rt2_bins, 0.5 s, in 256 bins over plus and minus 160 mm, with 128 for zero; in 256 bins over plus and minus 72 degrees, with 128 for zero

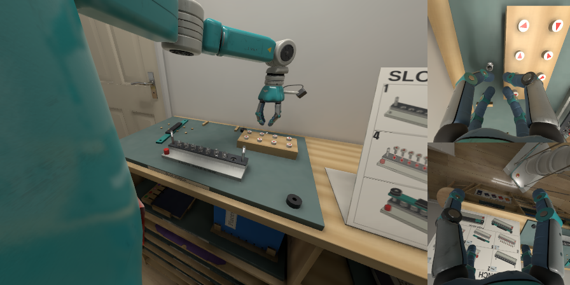R 384 -167 317, 0 0 -100, 0 100 0, 126, tips 0 -73 123, 72 0 123, 0 72 123, -72 0 123. L 579 374 87, -1 -1 -100, -26 -97 1, 23, tips 0 18 123, 19 0 123, 0 -18 123, -18 0 123. Base. Head 55 28. Camera 129 75 267, 51 72 -47, 82 -57 0

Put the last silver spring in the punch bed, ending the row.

0 128 128 128 128 128 128 0 128 128 128 128 128 128 128 128 128 128 128 128 139 131 109 128 128 128 209 128 128 128 128 128 128 128 128 128 128 128 128 128 128 128 128 128
